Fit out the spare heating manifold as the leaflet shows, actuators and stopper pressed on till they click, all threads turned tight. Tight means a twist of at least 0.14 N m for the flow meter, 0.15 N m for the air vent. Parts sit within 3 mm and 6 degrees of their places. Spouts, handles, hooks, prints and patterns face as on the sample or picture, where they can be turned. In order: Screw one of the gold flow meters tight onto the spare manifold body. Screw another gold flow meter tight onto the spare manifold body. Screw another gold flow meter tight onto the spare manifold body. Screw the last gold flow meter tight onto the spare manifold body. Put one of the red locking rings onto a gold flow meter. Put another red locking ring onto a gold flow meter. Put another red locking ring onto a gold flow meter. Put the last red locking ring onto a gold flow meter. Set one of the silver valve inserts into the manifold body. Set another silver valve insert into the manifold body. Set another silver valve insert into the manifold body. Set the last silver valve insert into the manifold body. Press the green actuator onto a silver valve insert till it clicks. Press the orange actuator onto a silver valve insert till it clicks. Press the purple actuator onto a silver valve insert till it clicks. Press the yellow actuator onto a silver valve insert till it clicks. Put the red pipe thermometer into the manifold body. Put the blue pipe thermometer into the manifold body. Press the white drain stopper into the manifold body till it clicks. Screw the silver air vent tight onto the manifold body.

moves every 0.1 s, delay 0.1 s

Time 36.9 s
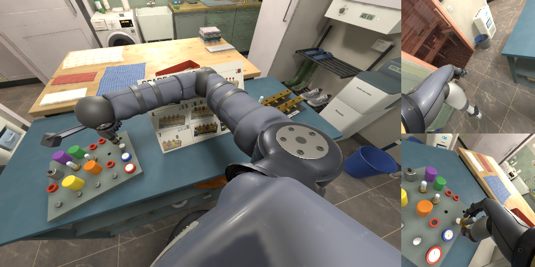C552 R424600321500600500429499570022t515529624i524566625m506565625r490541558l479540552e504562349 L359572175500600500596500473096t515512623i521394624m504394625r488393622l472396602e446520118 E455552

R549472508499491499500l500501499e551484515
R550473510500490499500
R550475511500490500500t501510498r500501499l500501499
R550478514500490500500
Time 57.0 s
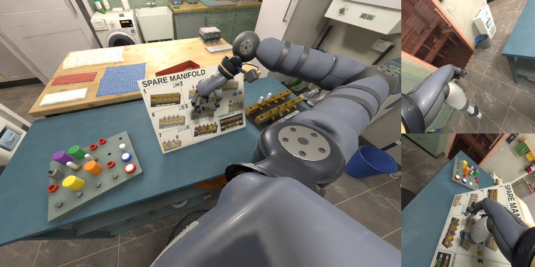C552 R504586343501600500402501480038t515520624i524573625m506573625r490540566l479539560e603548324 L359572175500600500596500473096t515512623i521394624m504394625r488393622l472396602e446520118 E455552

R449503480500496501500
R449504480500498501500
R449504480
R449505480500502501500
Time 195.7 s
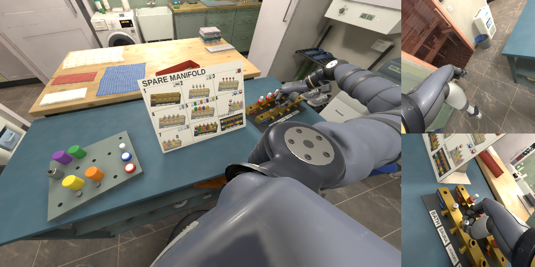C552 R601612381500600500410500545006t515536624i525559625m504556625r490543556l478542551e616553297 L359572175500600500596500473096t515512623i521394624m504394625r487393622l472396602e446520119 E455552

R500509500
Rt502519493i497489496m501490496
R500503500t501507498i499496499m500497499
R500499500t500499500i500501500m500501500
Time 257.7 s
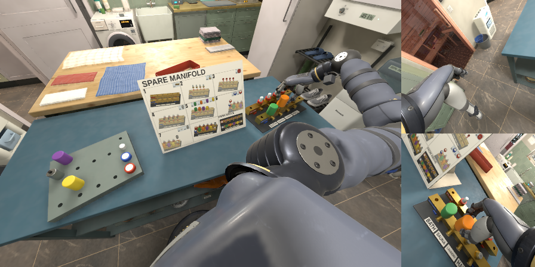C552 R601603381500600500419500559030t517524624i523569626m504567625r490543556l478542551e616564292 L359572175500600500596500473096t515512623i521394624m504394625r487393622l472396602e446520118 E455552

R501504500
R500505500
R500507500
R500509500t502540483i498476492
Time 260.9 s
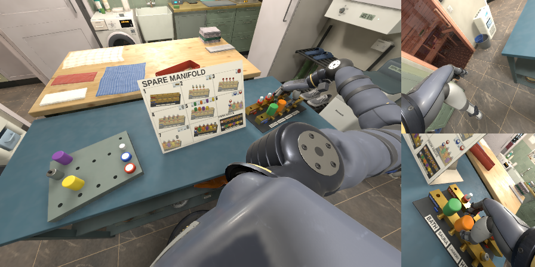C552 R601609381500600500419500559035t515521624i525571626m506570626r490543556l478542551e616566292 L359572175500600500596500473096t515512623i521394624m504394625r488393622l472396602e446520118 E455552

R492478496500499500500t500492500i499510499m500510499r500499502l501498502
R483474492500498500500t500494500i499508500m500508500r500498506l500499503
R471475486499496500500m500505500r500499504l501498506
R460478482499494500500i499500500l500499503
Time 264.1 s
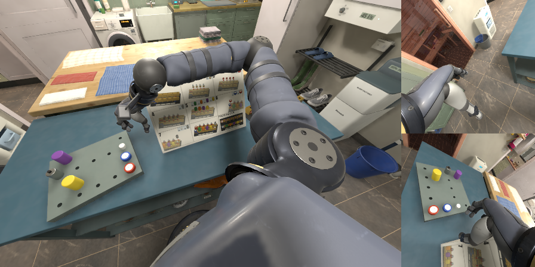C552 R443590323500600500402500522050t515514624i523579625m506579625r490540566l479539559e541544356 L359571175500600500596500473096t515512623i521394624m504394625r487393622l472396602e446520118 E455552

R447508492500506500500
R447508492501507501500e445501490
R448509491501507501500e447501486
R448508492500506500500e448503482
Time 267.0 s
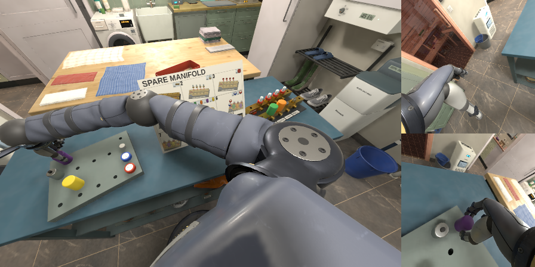C552 R365616311500600500414500552040t515519624i523574625m506574625r490540566l479539559e465560315 L359572175500600500596500473096t515512623i521394624m504394625r488393622l472396602e446520119 E455552

Rt500504500i500498500m500495500
R500500501t500499500i500501500m500495500
Rt501514497i499493498m500494497r500500499l500501499
R500499500t503530491i498485496m500487494r500500497l500501498
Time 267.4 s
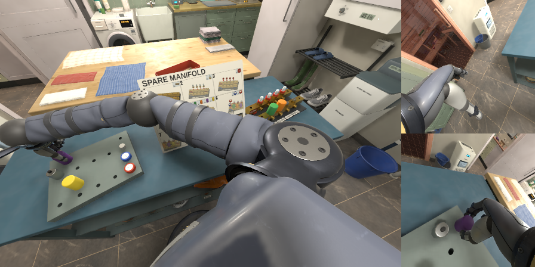C552 R365615311500600500415500552034t515520624i524571625m506569626r490540566l479539559e465560315 L359572175500600500596500473096t515512623i521394624m504394625r488393622l472396602e446520119 E455552

R501494500t503534489i498484496m500486494l501500497
R503487500t502529491i499486496m500487495r500500497l501501497
R514483502500499500500t502530490i499484496m499486495r500500497
R528481504500498500500t503531490r500500497l500500498
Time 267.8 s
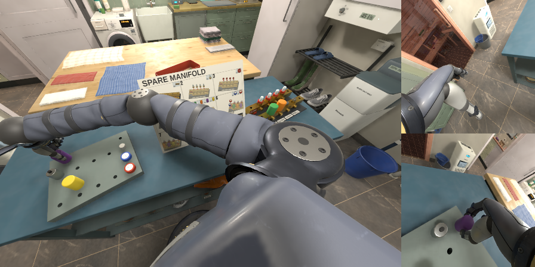C552 R366613311500600500414500552031t515523624i524569625m507568625r490540563l479539556e466559316 L359572175500600500596500473096t515512623i521394624m504394625r487393622l472396602e446520119 E455552

R541481508500497500500t503533488i498483495m499484494r500500497l500500498
R548481509500496500500t504537486i497481494m499482493l500500498
R552482509500496500500t505540483i497479493m499481491r500501497l500501498e541487541
R553483509499496500500l500501498
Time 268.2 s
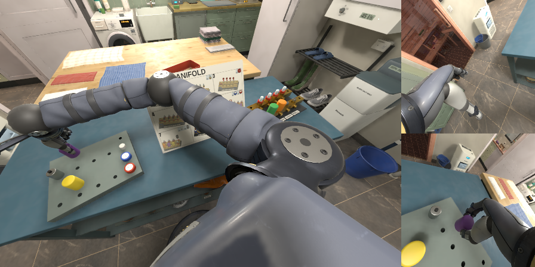C552 R381605313500600501412499548030t515523624i524569625m506568625r490540559l479540554e478555332 L359572175500600500596500473096t515512623i521394624m504394625r487393622l472396602e446520118 E455552

R554484508499496499500
R554484508500495499500
R554484509500495499500m501481492r500501499l500501499
R554485509499496499500e548491521
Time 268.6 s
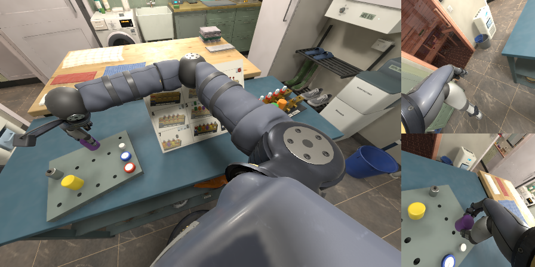C552 R404597317499600501410499543030t515524624i525569625m505567625r490541557l478541552e497550347 L359571175500600500596500473096t515512623i521394624m504394625r487393622l472396602e446520119 E455552

R554485509499496499500e551491518
R553485509500496499500i496479493r499502499e553491515
R554486509500495499500e553495510
R554485509500495499500e557494507
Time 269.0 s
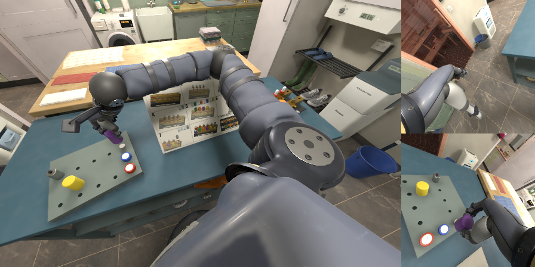C552 R424593320499600500407499538030t515524624i525569625m506568625r490542556l478542551e519548355 L359572175500600500596500473096t515512623i521394624m504394625r488393622l472396602e446520118 E455552

R554486509500496499500e559494503
R553487510499496499500
R553489512499496499500
R553490515500496499500
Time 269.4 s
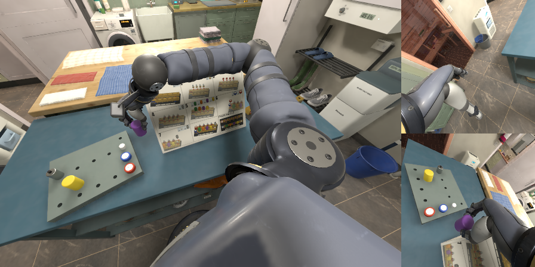C552 R450586325499600500405499531030t515524624i524569625m506568625r490543556l478542551e544546356 L359572175500600500596500473096t515512623i521394624m504394625r488393622l472396602e446520118 E455552

R553493519500496499500
R552494521500496500500
R551496522499497500500
R550498523499498499500
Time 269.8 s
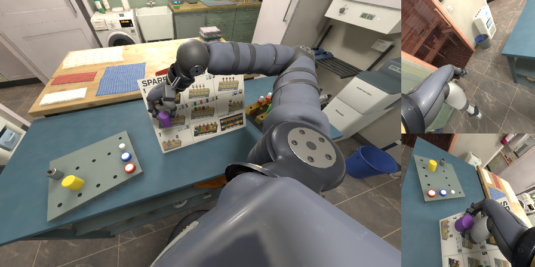C552 R470583331500600500404499526030t515524624i524569625m506568625r490543556l478542551e573548348 L359572175500600500596500473096t515512623i521394624m504394625r488393622l472396602e446520118 E455552

R550499523500498499500
R550499523
R550499523500501500500
R551500522500502500500e534508459 Le500500500
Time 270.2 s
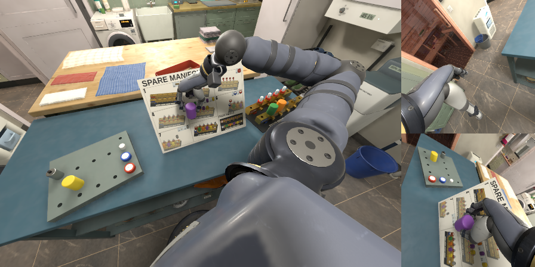C552 R494582342500600500403500523030t515524624i524569625m506568625r490543556l478542551e596550331 L359572175500600500596500473096t515512623i521394624m504394625r488393622l472396602e446520118 E455552

R551501521500503499500e528510460
R551501521500504499500e523509462
R552501520500506499500e520507462
R552501519500506499500e517506464
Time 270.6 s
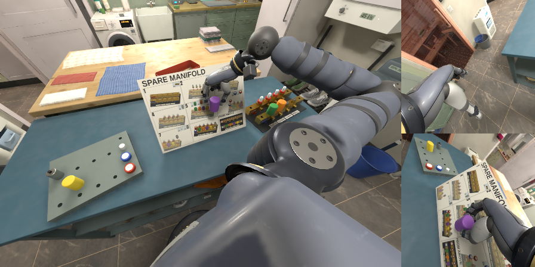C552 R516582352500600500404500528030t515524624i524569625m506568625r490543556l478542551e609554313 L359572175500600500596500473096t515512623i521394624m504394625r488393622l472396602e446520118 E455552

R552501518500507500500e512506468
R552501518500508500500e509507472
R552501518500508499500e507507476
R552502518500508499500
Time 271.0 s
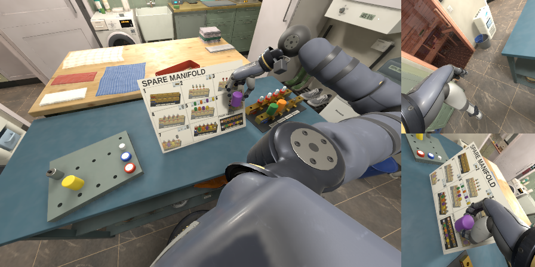C552 R539582360499600500407499538030t515524624i524569625m506568625r490543556l478542551e615557299 L359572175500600500596500473096t515512623i521394624m504394625r487393622l472396602e446520119 E455552

R552502518500508499500
R551503519500508499500
R551503520500507500500
R551504521500505500500e500502499
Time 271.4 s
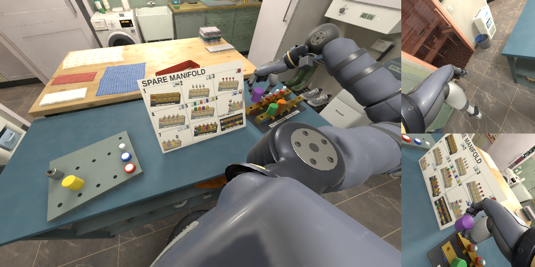C552 R562583368500600500413500549030t515524624i524569625m506568625r490543556l478542551e617558291 L359572175500600500596500473096t515512623i521394624m504394625r487393622l472396602e446520119 E455552

R551505521500504499500e499504503
R550506521501503499500
R550507520501503499500
R550508519500503499500
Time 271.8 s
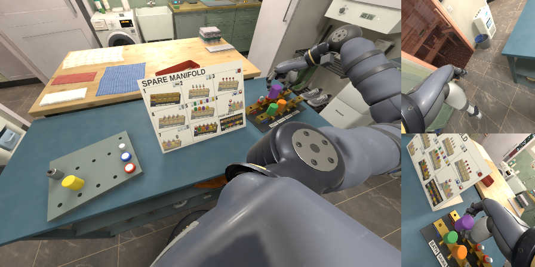C552 R584586377499600500416500554030t515524624i524569625m506568625r490543556l478542551e617559292 L359572175500600500596500473096t515512623i521394624m504394625r488393622l472396602e446520118 E455552

R547511519500503499500
R543514518500503500500
R535517515
R528519511500501499500
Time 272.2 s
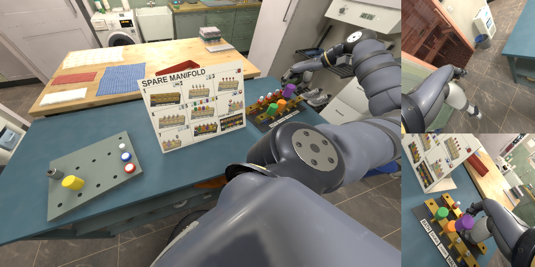C552 R603590384500600500418500558030t515524624i524569625m506568625r490543556l478542551e615558298 L359572175500600500596500473096t515512623i521394624m504394625r487393622l472396602e446520119 E455552

R518519507
R509518504501501499500
R504515502
R501511500
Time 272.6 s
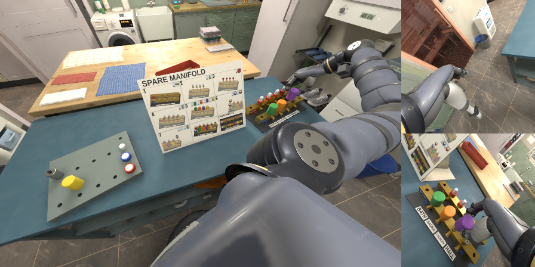C552 R613599388500600500419500559030t515524624i524569625m506568625r490543556l478542551e613559302 L359572175500600500596500473096t515512623i521394624m504394625r488393622l472396602e446520118 E455552

R500506500
R500503500
hold
hold
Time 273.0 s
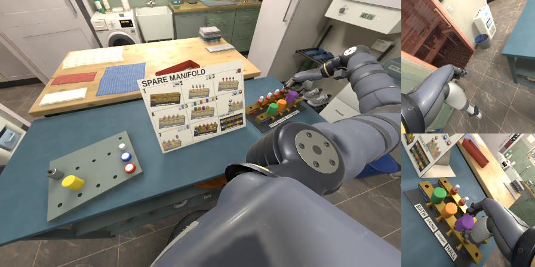C552 R614602389500600500419500559030t515524624i524569625m506568625r490543556l478542551e613561302 L359572175500600500596500473096t515512623i521394624m504394625r488393622l472396602e446520118 E455552

hold
R500500500
R500502500
R500504500t506539483i497478492
R500505500
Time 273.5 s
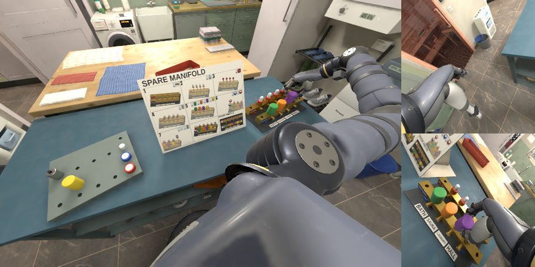C552 R614603389500600500419500559030t515524624i524569625m506568625r490543556l478542551e613561302 L359572175500600500596500473096t515512623i521394624m504394625r488393622l472396602e446520118 E455552

R500506500
R500508500
R500510500
R500509500
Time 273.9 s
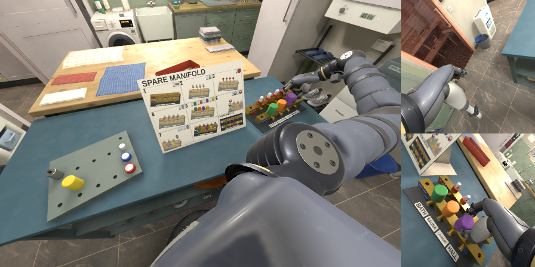C552 R614606389500600500419500559030t516524624i525569625m506568625r490543556l478542551e613562302 L359572175500600500596500473096t515512623i521394624m504394625r488393622l472396602e446520118 E455552

R500507500
R500505500
hold
hold
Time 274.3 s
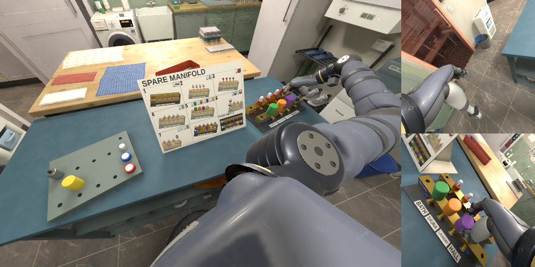C552 R614609389500600500419500559030t516524624i525569625m506568625r490543556l478542551e613563302 L359572175500600500596500473096t515512623i521394624m504394625r488393622l472396602e446520118 E455552

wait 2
R500503499
R500506499
R501509499
R501512499
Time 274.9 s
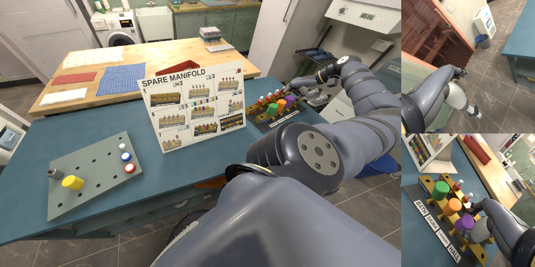C552 R614610389500600501419500559030t516523624i524569625m506568625r490543556l478542551e613563302 L359572175500600500596500473096t515512623i521394624m504394625r488393622l472396602e446520119 E455552

R502514499
R502516499t505540484i497480494
R502517498
R503516499
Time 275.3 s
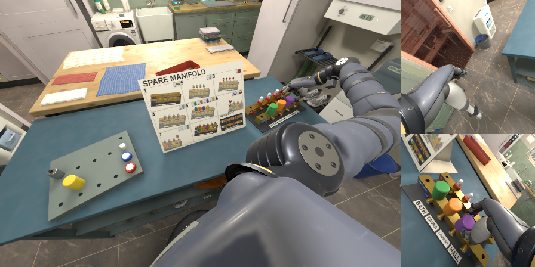C552 R614611390500600502420499559030t515523624i524568625m506567624r490543556l478542551e613564304 L359572175500600500596500473096t515512623i521394624m504394625r487393622l472396602e446520119 E455552

R502510499
R502505499
R501500500
R501496499
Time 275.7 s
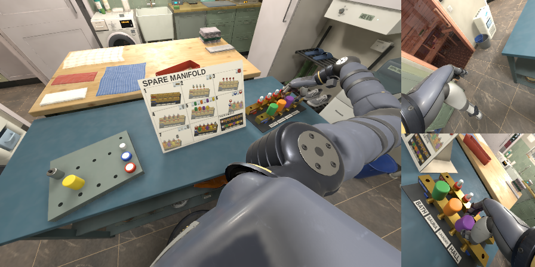C552 R614610389500600501420500559030t514523624i524568625m506567625r490543556l478542551e614563303 L359572175500600500596500473096t515512623i521394624m504394625r488393622l472396602e446520119 E455552

R500496499
hold
hold
R499498499t503530490i498484495m499485494
R499499499t501511498i499494499m500495498
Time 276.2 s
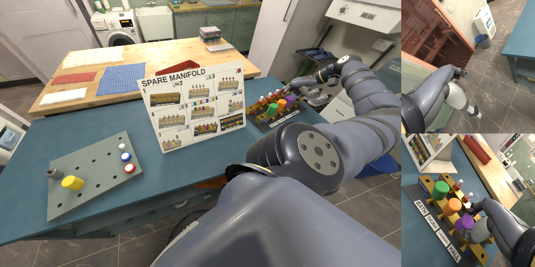C552 R614610389500600500419500559030t515523624i525569625m506568625r490543556l478542551e613563302 L358572175500600500596500473096t515512623i521394624m504394625r488393622l472396602e445520118 E455552

Rt500499500i500501500m500501500
R500498499t500498500i500502500m500502500
R500492499t500498500i500503500m500503500
R498485499t500497500i500504500m500504500
R491478495500499500500t500492500i500509500m500509500r500498504l501498503
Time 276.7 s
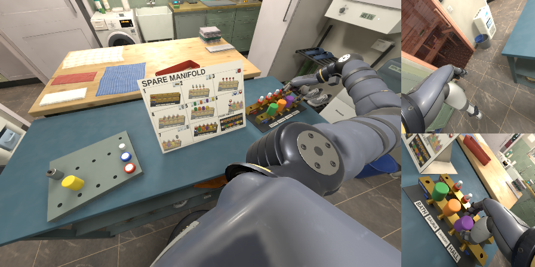C552 R614608389500600500419500559036t515521624i525572626m506571626r490543556l478542551e613562302 L359572175500600500596500473096t515512623i521394624m504394625r488393622l472396602e446520118 E455552

R482474491500497500500t500494500i499507500r500499504l500499503
R469475485500495500500i499504500r500498507l501498505
R458480480500494500500m500501500r500500504l500499503
R452485476500494500500r500500503
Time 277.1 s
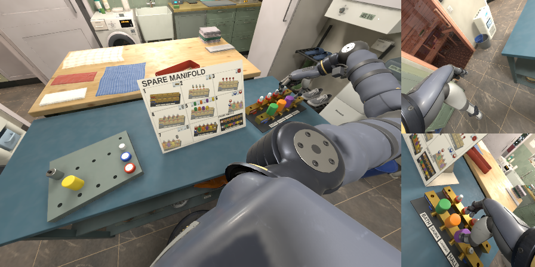C552 R603597384500600500416500555051t515514624i524579626m506580626r490541562l478540555e615560298 L359572175500600500596500473096t515512623i521394624m504394625r488393622l472396602e446520118 E455552

R450488476499493500500r500500502l500500502
R450491476499493501500r500500502e502504488
R449493476500493501500r500500502e501506491
R449494476500492501500l501500502
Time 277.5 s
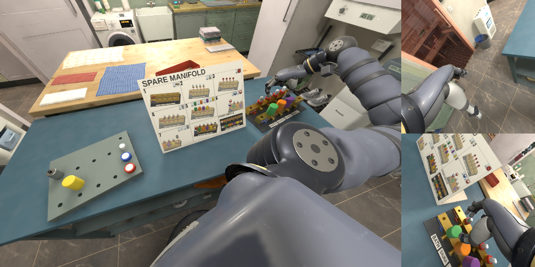C552 R582592373501600500411501546051t515514624i524580626m506579626r490541564l478540558e617561290 L359572175500600500596500473096t515512623i521394624m504394625r487393622l472396602e446520119 E455552

R449495476499492501500r500499501
R449496476499493501500r500499501
R448496477500493501500
R448497478500493501500e498499510
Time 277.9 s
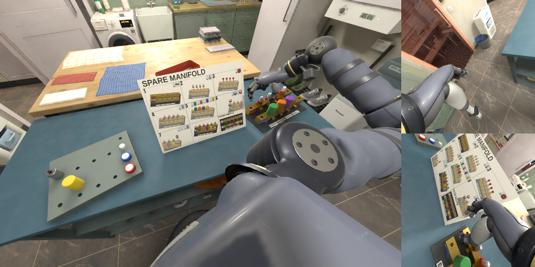C552 R560590363501600500407500536051t515514624i524580626m506579626r490540566l479539559e617561288 L359572175500600500596500473096t515512623i521394624m504394625r488393622l472396602e446520119 E455552

R448498479500493500500e497499516
R447499481500493500500e496497521
R447500481499492501500e494494526
R447500481499492501500e491493531
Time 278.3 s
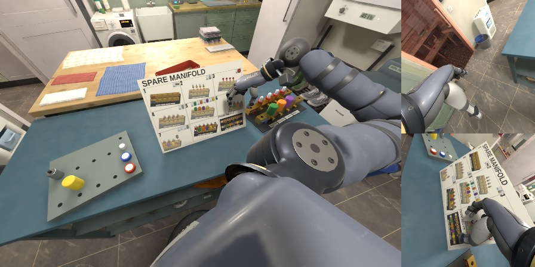C552 R537589354501600500403501526051t515514624i524580626m506579626r490540566l479540559e616560295 L359572175500600500596500473096t515512623i521394624m504394625r488393622l472396602e446520119 E455552

R447501481500493500500e489493535
R447499481500492501500e482492541
R447499482500492501500
R447499483500493501500
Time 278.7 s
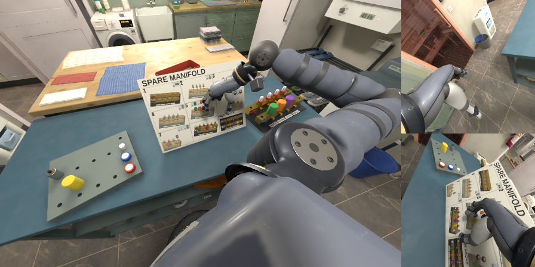C552 R514589345500600500401500514051t515514624i524580626m506579626r490540566l479540559e610556311 L359572175500600500596500473096t515512623i521394624m504394625r488393622l472396602e446520119 E455552

R446500483500494500500
R446500482500495500500
R447501481
R448502479500501501500
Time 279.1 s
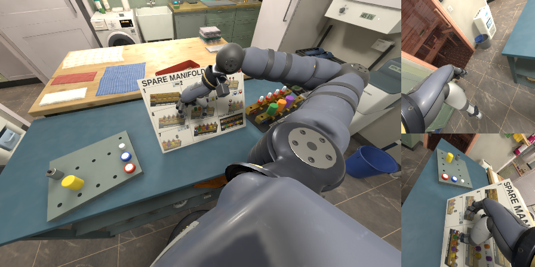C552 R493589339501600500400501506051t515514624i524580626m506579626r490540566l479540559e595551332 L359571175500600500596500473096t515512623i521394624m504394625r488393622l472396602e446520118 E455552

R449504477500503501500e448490536
R450505476500506501500e441491533
R450505476500508501500e438493529
R450507474500509500500
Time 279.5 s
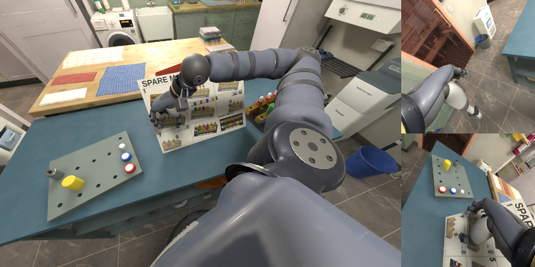C552 R471591329500600500400500510051t515514624i524580626m506579626r490540566l479540559e572548348 L359572175500600500596500473096t515512623i521394624m504394625r487393622l472396602e446520118 E455552

R450507474500509500500
R451507473500510501500
R451507473500510501500e428497504
R451507473500510500500
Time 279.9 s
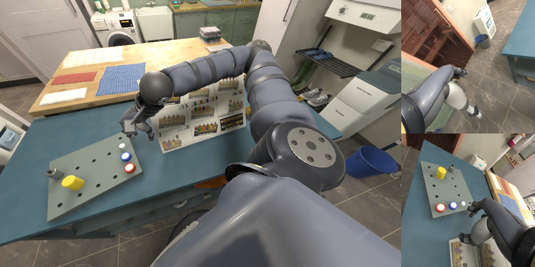C552 R447594316500600500403500525051t515514624i524580626m506579626r490540566l479540559e541546356 L359572175500600500596500473096t515512623i521394624m504394625r488393622l472396602e446520118 E455552

R451507474500509500500
R451508474500509501500
R450508474501510501500e437500479
R451508473501510500500
